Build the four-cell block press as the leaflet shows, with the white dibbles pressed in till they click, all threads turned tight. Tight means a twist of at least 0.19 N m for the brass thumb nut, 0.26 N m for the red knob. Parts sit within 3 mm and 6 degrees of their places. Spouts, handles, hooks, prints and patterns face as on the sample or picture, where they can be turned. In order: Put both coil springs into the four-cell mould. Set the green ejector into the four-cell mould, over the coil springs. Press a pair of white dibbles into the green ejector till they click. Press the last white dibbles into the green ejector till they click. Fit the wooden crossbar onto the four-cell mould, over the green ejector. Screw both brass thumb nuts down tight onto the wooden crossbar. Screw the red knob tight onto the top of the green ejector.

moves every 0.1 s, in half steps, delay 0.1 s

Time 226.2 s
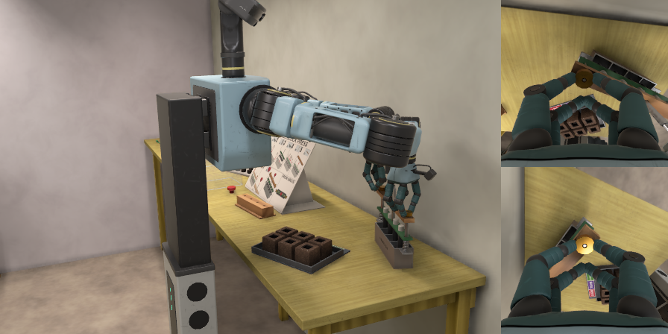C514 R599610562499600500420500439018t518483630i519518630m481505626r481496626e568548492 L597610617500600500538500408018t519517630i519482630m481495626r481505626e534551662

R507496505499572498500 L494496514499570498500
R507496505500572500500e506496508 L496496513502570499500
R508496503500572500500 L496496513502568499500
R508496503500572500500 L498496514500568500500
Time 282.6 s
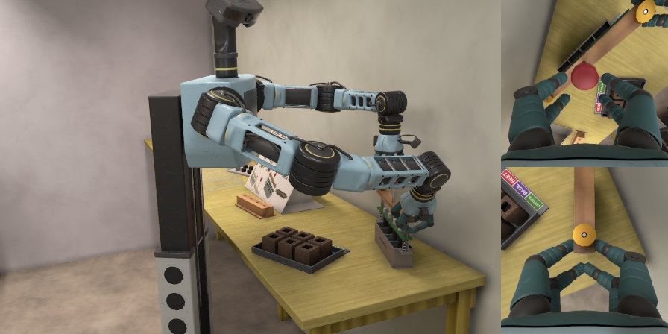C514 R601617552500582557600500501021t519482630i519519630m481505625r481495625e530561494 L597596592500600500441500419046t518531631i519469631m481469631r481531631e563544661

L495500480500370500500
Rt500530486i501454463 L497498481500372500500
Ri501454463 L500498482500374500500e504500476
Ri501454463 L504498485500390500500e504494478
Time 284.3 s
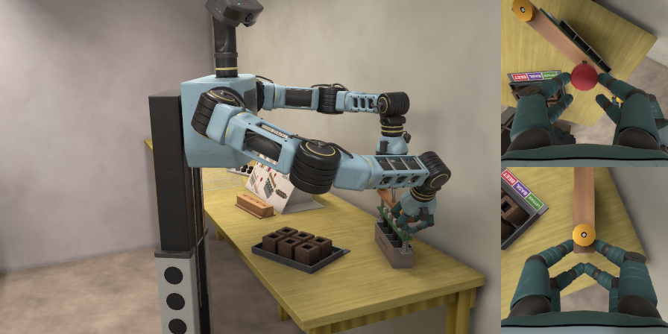C514 R601617552499582557600500501021t519481630i519518630m481505625r481495625e530560494 L597597586500600500567500426036t518526631i519474631m481475631r481525631e564545655

Rt500530485i502455463 Lt500487496i500520494m500518494r500483494
Ri502455463 Lt500474490i500537483m500534483r500466483
Ri502455463 Lt500466483i500547470m500542471r500458471
Ri502455463 Lt500469485i500545472m500528480r500472481
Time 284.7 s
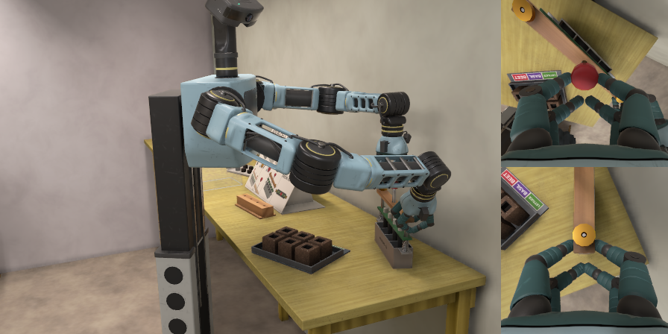C514 R601617552499582557600500501021t519481630i519518630m481505625r481495625e530560494 L597597586500600500567500426030t518523630i519477630m481495624r481505624e564545655

Ri502455463 L496498502500502500500t501469485i500546472m500524483r500476484
Ri502455463 L496498504500512500500t501468484i500547469m500526481r500475482
Ri502455463 L496498504500526500500t501467484i500548469r500474482
Ri502455463 L493498508502544499500t500467484r500474481
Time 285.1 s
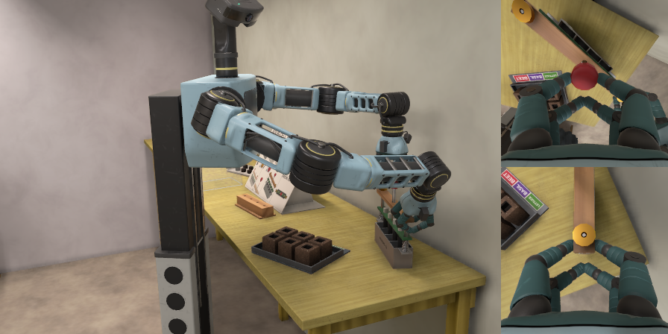C514 R601617552499582557600500501021t519481630i519518630m481505625r481495625e530560494 L597597586500600500564500423029t519523630i519477630m481495625r481505624e564545655

Ri502455463 L492498511499560498500i500548468
Ri502455463 L493498513499570498500
Ri502455463 L494498514500574500500
Ri502455463 L496498513500574500500
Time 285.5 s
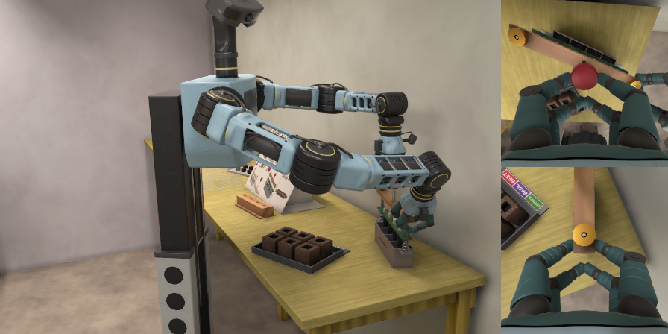C514 R601617552499582557600500501021t519481630i519518630m481505625r481495625e530560494 L596597587500600500534500406029t519522630i519477630m481495625r481505624e563544657

Ri502455463 L496498513500574500500
Ri502455463 L497498513500574500500
Ri502455463 L497498513500574500500
Ri502455463 L500498513500574500500
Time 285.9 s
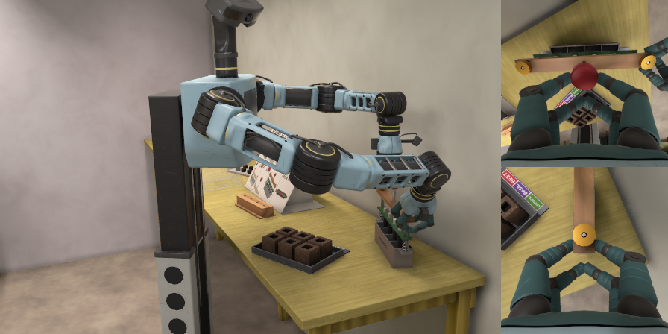C514 R601617552499582557600500501021t519481630i519518630m481505625r481495625e530560494 L596597589500600500490500401029t519522630i519477630m481495625r481505624e563544658

Ri502455463 L502498513500574500500
Ri502455463 L504498512500576500500
Ri502455463 L504498512500576500500
Ri502455463 L505498511499574498500
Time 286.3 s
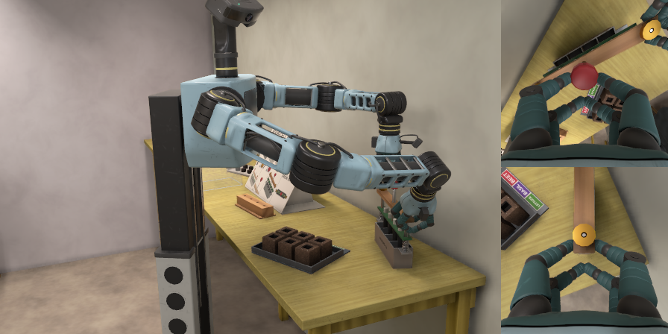C514 R601617552499582557600500501021t519481630i519518630m481505625r481495625e530560494 L597597591500600501448501415029t519522630i519477630m481495625r481505624e563543660

Ri502455463 L506498508499574498500
Ri502455463 L506498508500574500500
Ri502455463 L507498505500576500500
Ri502455463 L507498505500576500500
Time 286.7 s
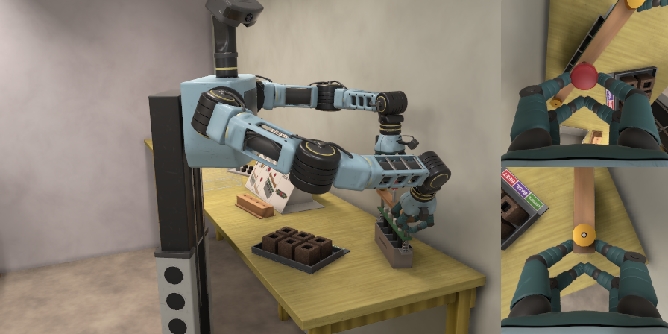C514 R601617552499582557600500501021t519481630i519518630m481505625r481495625e530560494 L598597593500600500416501446029t519522630i519477630m481495625r481505624e563543661

Ri502455463 L508498503500574500500
Ri502455463 L508498503500574500500
Ri502455463 L509498500500574500500
Ri502455463 L508498498500576500500
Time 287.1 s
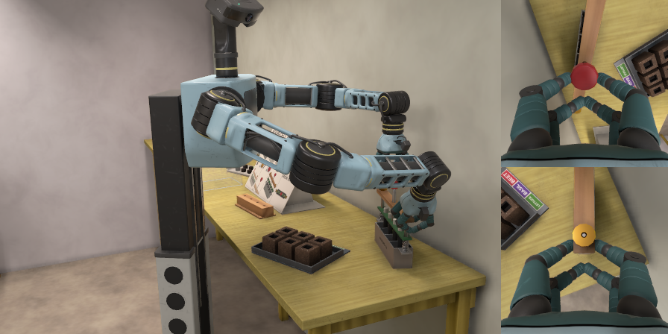C514 R601617552499582557600500501021t519481630i519518630m481505625r481495625e530560494 L600597594501600500401501487029t519522630i519477630m481495625r481505624e563542661

Ri502455463 L508498498500576500500
Ri502455463 L509498496500576500500
Ri502455464 L508498494501574502500
Ri502455464 L508498494501574502500i501548467
